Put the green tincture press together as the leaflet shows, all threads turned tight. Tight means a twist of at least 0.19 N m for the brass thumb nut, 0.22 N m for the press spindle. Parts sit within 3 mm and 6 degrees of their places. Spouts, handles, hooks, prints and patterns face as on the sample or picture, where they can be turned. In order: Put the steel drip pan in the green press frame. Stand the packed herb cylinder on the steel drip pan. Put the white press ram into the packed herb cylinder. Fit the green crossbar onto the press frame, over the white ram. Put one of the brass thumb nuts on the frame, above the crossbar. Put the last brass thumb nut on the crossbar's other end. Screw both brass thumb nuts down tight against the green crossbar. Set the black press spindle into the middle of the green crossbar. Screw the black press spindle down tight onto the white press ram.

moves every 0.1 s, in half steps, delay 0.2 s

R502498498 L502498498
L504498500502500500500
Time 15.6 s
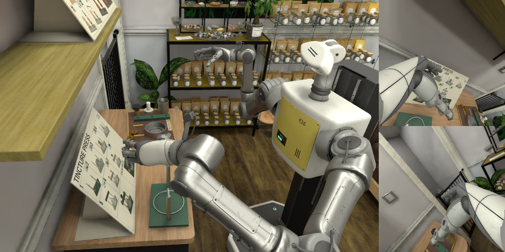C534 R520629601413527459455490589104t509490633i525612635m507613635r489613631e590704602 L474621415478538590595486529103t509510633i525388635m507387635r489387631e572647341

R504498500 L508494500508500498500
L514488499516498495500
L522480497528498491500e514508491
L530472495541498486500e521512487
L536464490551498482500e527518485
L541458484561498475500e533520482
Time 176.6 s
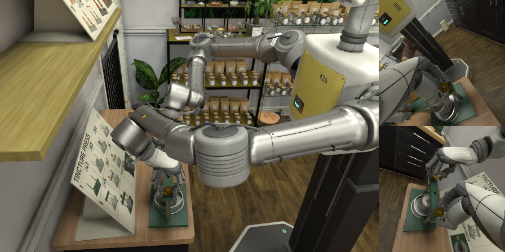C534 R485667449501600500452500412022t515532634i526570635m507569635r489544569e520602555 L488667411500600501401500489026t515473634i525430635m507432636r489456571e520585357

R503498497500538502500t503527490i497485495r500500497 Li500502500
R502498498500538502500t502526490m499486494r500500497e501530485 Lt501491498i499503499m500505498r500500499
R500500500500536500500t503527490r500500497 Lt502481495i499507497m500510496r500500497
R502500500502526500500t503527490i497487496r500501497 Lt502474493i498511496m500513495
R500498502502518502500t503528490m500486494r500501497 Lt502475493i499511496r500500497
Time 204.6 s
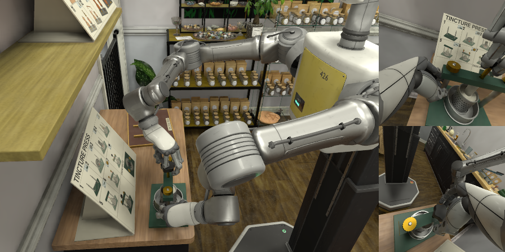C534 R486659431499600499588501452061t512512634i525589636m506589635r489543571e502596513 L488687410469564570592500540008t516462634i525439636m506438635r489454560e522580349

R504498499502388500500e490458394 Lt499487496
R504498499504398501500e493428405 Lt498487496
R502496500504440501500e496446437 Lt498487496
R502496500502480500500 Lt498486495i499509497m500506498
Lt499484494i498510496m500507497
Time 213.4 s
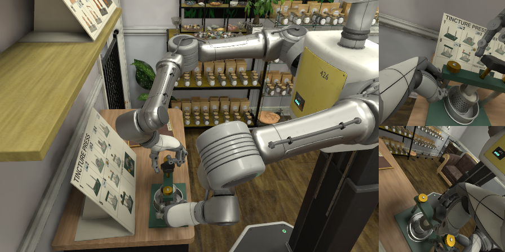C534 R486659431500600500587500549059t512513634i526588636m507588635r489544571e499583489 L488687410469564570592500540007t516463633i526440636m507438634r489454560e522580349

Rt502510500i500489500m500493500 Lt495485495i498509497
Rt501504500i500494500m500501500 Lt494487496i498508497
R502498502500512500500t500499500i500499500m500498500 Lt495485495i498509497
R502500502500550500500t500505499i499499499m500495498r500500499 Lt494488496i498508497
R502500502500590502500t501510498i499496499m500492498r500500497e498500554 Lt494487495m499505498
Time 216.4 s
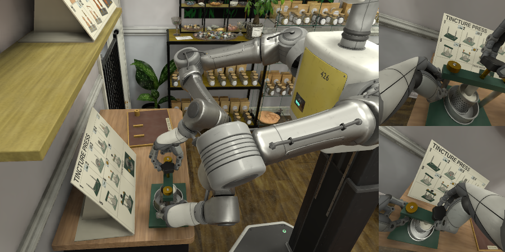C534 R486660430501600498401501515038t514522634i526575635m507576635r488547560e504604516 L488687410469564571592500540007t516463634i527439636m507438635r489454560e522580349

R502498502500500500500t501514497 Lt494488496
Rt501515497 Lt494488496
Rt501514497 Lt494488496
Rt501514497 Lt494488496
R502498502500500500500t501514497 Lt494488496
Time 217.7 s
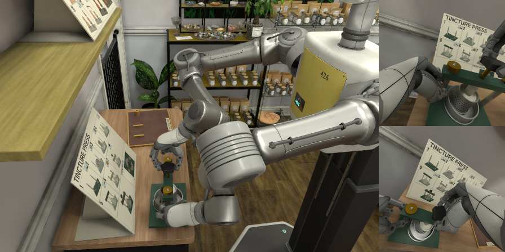C534 R486660430500600498401500516040t514520634i526576636m506576635r488547560e504604516 L488687410469564570592500540007t516463634i527439636m507438635r489454560e522580349

R502500502502496498500t500501500i500502500m500502500 Lt494488496
R502500502502494498500t500499500i500503500m500503500 Lt494488496
R502498502500462500500t499496500i500507500m500507500r500499502 Lt494488496
R504498501500418500500t499492499i500511500m500510500r501497506 Lt494488496
R504498501500394500500t499491499r501497507e514452587 Lt494488496
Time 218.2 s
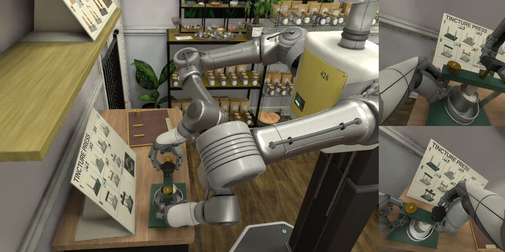C534 R485660430501600499400501503047t513517634i526580636m506581635r489547560e504602519 L488687410469564571592500540007t516463634i527439636m507438635r489454560e522580349

R505498503498388498500t499496500r501498507 Lt494488496
R504498501498386498500t500500501i499502500r500499505e513432567 Lt494486495i498509497m500506498
R504498501498388498500t500503501r500500504 Lt495484494i497510496m500507497
R502494502496408499500 Lt495482493i497511496m499508496
R502494500496432499500t500501500 Lt495484494i497510496m499507497
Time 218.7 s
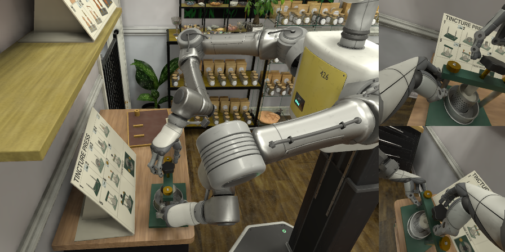C534 R486661430501600502447502415061t512511634i526589636m506589635r489543570e507585536 L488687410469564570592500540007t516462633i527439636m507438635r489454560e522580349

R502496500498444498500e485406462 Lt494488496i498508497m499505498
R502496500500448498500 Lt494488496
R500496500500452500500e488402429 Lt494486495i498509497m500506498
R500496500500456502500 Lt494487495i498508497m500505498
R502496500500458500500 Lt494488496
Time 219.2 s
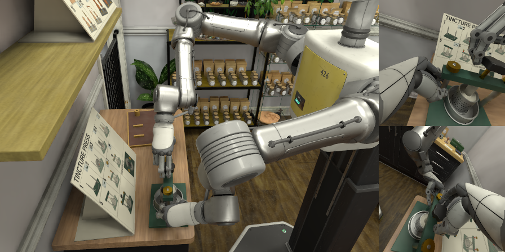C534 R486660431501600501500501400060t512512634i525589636m506589635r489544571e504561526 L488687410469564570592500540007t516462633i526439636m507438635r489454560e522580349

R506494499500458498500 Lt494486495i498509496m500506497
R507498503500458498500 Lt494488496i498508497m500505498
R504498501502448500500 Lt494488496
R504498499502422500500e484564456 Lt494488496
R504498499500400500500 Lt494485495i498510497m499506498
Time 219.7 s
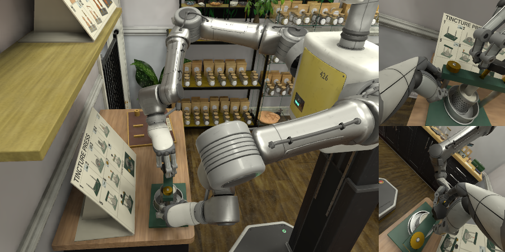C534 R486660431500600501542501409061t512512634i525589636m506589635r489544571e502571525 L488687410469564570592500540007t516462633i526439636m507438635r489454560e522580349

R502498500500390500500e483548407 Lt495483494i498511496m499507497
R502500500502388500500 Lt494487496i498509497m500506498
R502498498502386500500e493518387 Lt494488496i498508497m500505498
R502498500502388502500 Lt494488496i498507497
R502498500503388503500e500502402 Lt494488496
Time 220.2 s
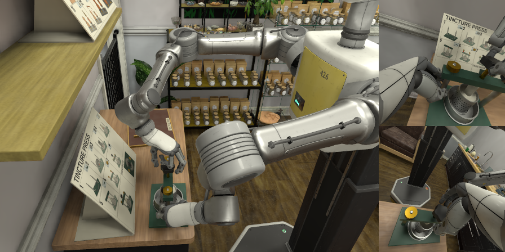C534 R486660431500600499599500488061t512512634i525589636m506589635r489544571e499582503 L488687410469564570592500540007t516463634i526440636m507438635r489454560e522580349

R502500502505402503500 Lt494488496
R500496500505446503500 Lt494487496i498508497
R498496500502482502500 Lt494485495i497509497m500506498
Lt494488496i498508497m500505498
Lt494488496
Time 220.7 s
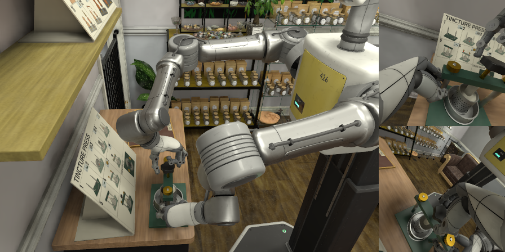C534 R486660430500600500585500552061t512512634i525589636m506589635r489544571e499582488 L488687410469564571592500540007t516462633i526439636m507438635r489454560e522580349

R502498502t500502500i500498500m500498500 Lt494488496e494494512
Rt501505500i500494500m500494500 Lt494488496
R502498502500502502500t501509500i500491500m500491500 Lt494488496
Rt502511500i500489500m500489500 Lt494488496
R502498502t502511500i500490500m500490500 Lt494488496
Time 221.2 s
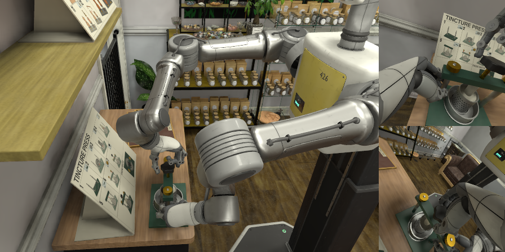C534 R486660431499600501585500552051t513517634i525584636m506583635r489544571e499582488 L488687410469564570592500540007t516463634i527439636m507438635r489454560e522579351

Rt501503500i500495500m500501500 Lt494488496
R500498502500514500500t500500499i500499499m500498499 Lt494488496
R500500502500556500500t500506498i500498499m500496498r500500499 Lt494488496
R503500503500594500500t501511498i499495499m500492498r500500497e497506558 Lt494488496
R503498503498608500500t501513498i499493499m500492498 Lt494488496
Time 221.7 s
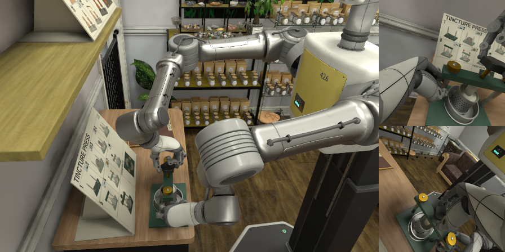C534 R486660431499600501594500535040t514523634i526578635m506581635r489544571e499583491 L488687410469564571592500540007t516463634i527439636m507438635r489454560e521579351

R503498503498612500500t500512498i499493499m500492498r500500497e503494594 Lt494488496
R501498504498614500500t500511498r500500497 Lt494488496
R500500502498614500500t500511498i499492498r500500497e512478600 Lt494487496
R500498502498612500500t500510498m500491498r500500497 Lt494488496
R500498502498604500500t500510498r500501497e518450570 Lt494485495i497509497m499506498
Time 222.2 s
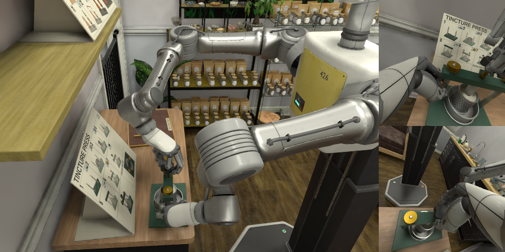C534 R486660431500600502577502436038t514525634i526577635m506581635r490544566e500579516 L488687410469564570592500540007t516462633i527439636m507438635r489454560e522579351

R500498502498576500500t500510498r500501497 Lt495484494i497511496m499508497
R500498502498550500500t500510498r500501497 Lt495483494
R498498502498540502500t500510498e504456499 Lt494488496i498509497m500506498
R498498502498540502500t500510498m500492498r499501498 Lt494487496
R497498503498540502500t500510498 Lt494488496i498508497m500505498
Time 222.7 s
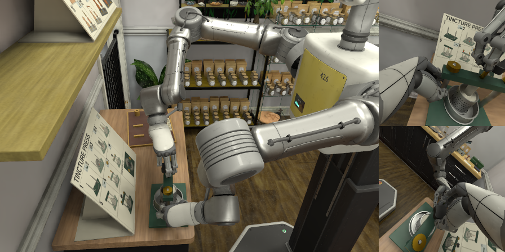C534 R487660431501600502520501402038t514525634i527578635m506580635r489545562e503565525 L488687410469564570592500540007t517462633i526439636m507438635r489454560e522579351

R499498504500540502500t500510498r500501499e505484503 Lt494486495i498510496m500506497
R503498503500540500500t500510498 Lt495484494i498511496m500507496
R503500503498542500500t500510498 Lt495482493m499508496
R501498504498544502500t500510497 Lt494485494i497510496m499506497
R501498504498544502500t500510497 Lt494488496i498507497m499504498
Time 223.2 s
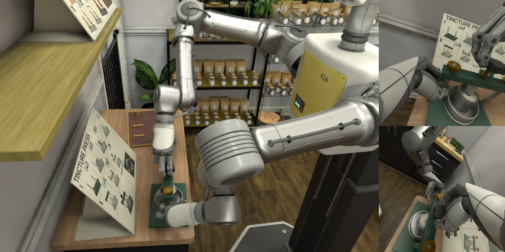C534 R487660430502600501482501402038t514525634i527578635m506580635r489546560e505568531 L488687410469564570592500540007t516462633i527440636m507438634r489454560e522579351

R501500504500552500500t500510498 Lt494488496m500505498
R501500504500578500500t500510498e506578507 Lt494488496i498508497
R500500502500602502500t500510498i497491498 Lt494488496
R500498502500612502500t500510498e489572451 Lt494488496
R498498502500614502500t500510498 Lt494488496
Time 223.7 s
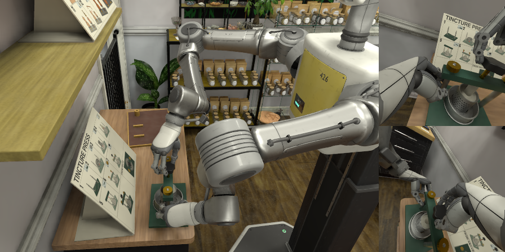C534 R487660430502600500426502432038t514525633i527578635m506580635r489546560e506589535 L488687410469564570592500540008t516462633i526439636m507437634r489454560e522579351

R498498502502612502500t500510498e481548406 Lt494488496
R501498504502598502500t500512498i498492499m501495499 Lt494487496i498509497
R501498504503554503500t500512498 Lt494486495m500506498
Rt500513498 Lt494486495
R503498505502502502500t501513498 Lt494486495
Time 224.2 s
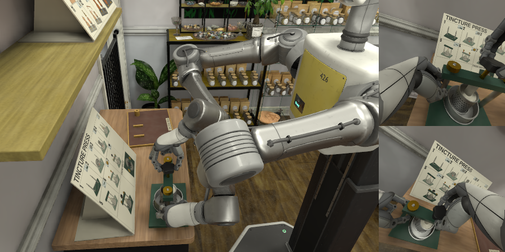C534 R486661430501600498401501514038t514523634i526577635m507578635r489546560e503602516 L488687410469564571592500540007t516463633i526440636m507438634r489454560e521579351

Rt501513497 Lt494488496i498508497m499504498
Rt500512497 Lt494488496
R502498502500500500500t500512497 Lt494488496
Rt500512498 Lt494488496m500505498
Rt501512498 Lt494488496
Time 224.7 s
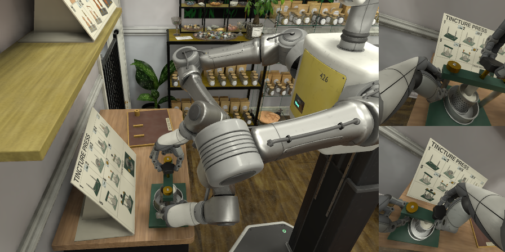C534 R486661430500600498401501516038t514524634i526577635m507579635r489546560e503602515 L488687410469564570592500540007t516463633i526439636m506438634r489454560e522579351

Rt501512498 Lt494488496
R502498502500500500500t501512497 Lt494488496
Rt501512497 Lt494488496
Rt501512497 Lt494488496
Rt501512498 Lt494488496
Rt501510499i498493499 Lt494488496
R503498503500498500500t500504499i499497499m500498499 Lt494488496
R501498504t500500499i500501500m500501500 Lt494488496
R501498504502498500500t500499500 Lt494488496
Ri500501500m500501500 Lt494488496
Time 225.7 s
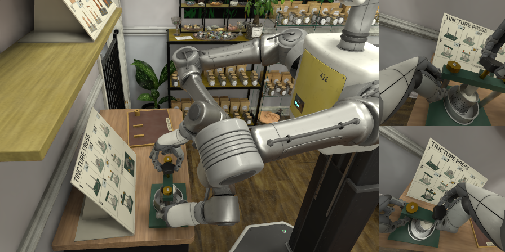C534 R486661430501600498401501515039t514523634i526577635m507579635r489546560e503602515 L488687410469564570592500540007t516463633i526439636m507438634r489454560e522579351

R503498503500498500500t500499500i500501500m500501500 Lt494488496
R502498502500496500500t500499500i500502500m500503500 Lt494488496
R502498502500462500500t499494500i500507500m500506500r500499502 Lt494488496
R502498502500420500500t499491500i499512500m500509500r500499506e508462572 Lt494488496
R503498503498398500500i499509500r500497507 Lt494488496m500504499
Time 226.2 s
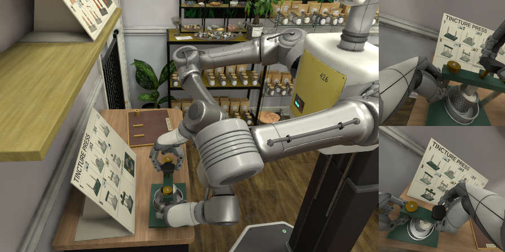C534 R486661430501600499400501509044t514521634i526580636m507581635r489546560e503600519 L488687410469564570592500540007t516463633i526439636m507438634r489454560e522579351

R503498503498390500500t499496500i499504500r500498507e519450586 Lt494488496
R502498502498388498500m500501500r500499505 Lt494488496
R502496502498390498500 Lt494486496i498509497m500506498
R502494500496406499500r500500502e497412507 Lt495484494i498510496m499507497
R502494500496428499500 Lt494488496i498508497m500505498
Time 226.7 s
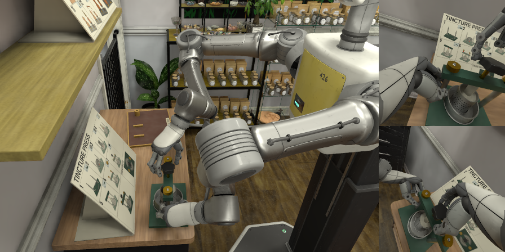C534 R486661431501600502437502422061t512512634i525590636m507589635r489543570e506585536 L488687410469564570592500540008t516463633i526439636m507437635r489454560e522579351

R502494500498440498500r500500501 Lt494486495i497509497
R504496499500444498500 Lt494488496i498508497
R498494500500454500500e490390412 Lt494487496i498509497
R496494499500466502500 Lt494485495i498510496m499506498
R503496497500468502500 Lt494486495i498509497m499505498
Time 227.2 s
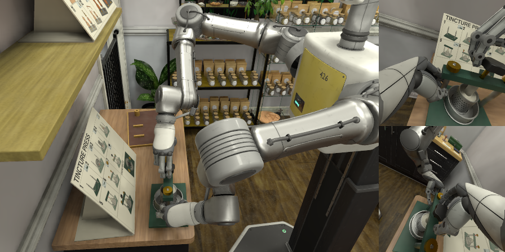C534 R486661431501600501497501400061t512512634i525590636m507589635r489543571e504557523 L488687410469564570592500540007t516462634i526439636m507438635r489454560e522579351

R506496501500466500500 Lt494487496
R505498503500466498500 Lt494488496i498508497
R504498501500468500500 Lt494488496
R504498499502458500500e491552488 Lt494485495i497509497m500506498
R502498500502428500500 Lt495485494i497509496
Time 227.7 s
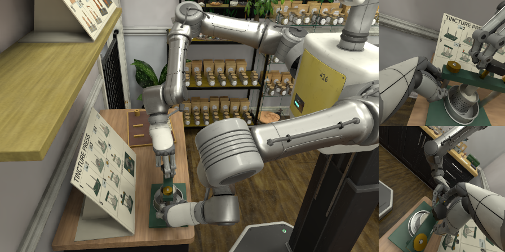C534 R486660431501600500528500404061t512512634i525590636m507589635r489543571e503568525 L488687410469564570592500540007t516463634i527440636m507438635r489454560e522579351

R502500500500402500500e482566436 Lt494485495
R502500500500390500500 Lt494485495i498510496
R502498498502390500500e485532395 Lt494488496i498509497m500505498
R502500498502390502500 Lt494488496i498508497
R502498498502390502500e496510392 Lt494488496
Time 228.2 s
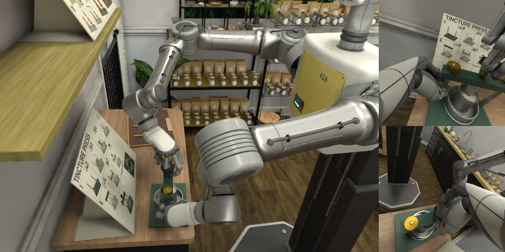C534 R486660431500600500589500454061t512512634i525590636m507589635r489543571e499581509 L488687410469564570592500540007t516462634i526440636m507438635r489454560e522579351

R502496500502390502500e501492395 Lt494486495i498510497m499506498
R502498502504402501500 Lt494488496i498508497m499504498
R500498502505444503500 Lt494488496
Lt494488496
Lt494487496i498509497m500506498
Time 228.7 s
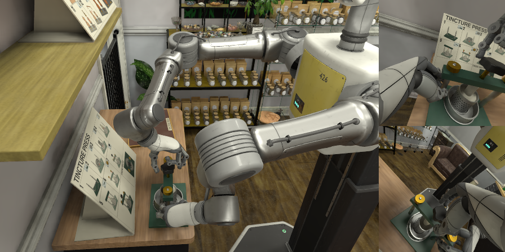C534 R486660431501600500589500546061t512512634i525590636m507589635r489543571e499581489 L488687410469564571592500540007t516463634i526439636m507438635r489454560e521579351

R500500502 Lt494488496m500505498
Lt494488496
Lt494488496i498508497
Lt494488496
Re501526504 Lt494488496
